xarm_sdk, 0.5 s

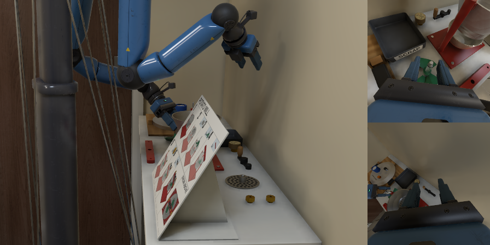R 411 -314 363, 70 33 -64, 42 -91 0, 47. L 367 54 74, 35 -69 -64, -89 -45 0, 43. Base. Camera -466 -1429 537, 48 84 -26, 87 -49 4
right.set_servo_cartesian([410.8, -313.9, 363.5, -179.9, -50.2, 24.9])
right.set_gripper_position(423)
left.set_servo_cartesian([367.5, 54.3, 74.4, -180.0, -50.4, -63.0])
left.set_gripper_position(393)
base.move(0.0, 0.0, 0.0)

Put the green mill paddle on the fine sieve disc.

right.set_servo_cartesian([410.9, -313.9, 363.4, -179.9, -50.2, 24.9])
left.set_servo_cartesian([367.6, 54.2, 75.1, -180.0, -50.3, -63.0])
left.set_gripper_position(0)
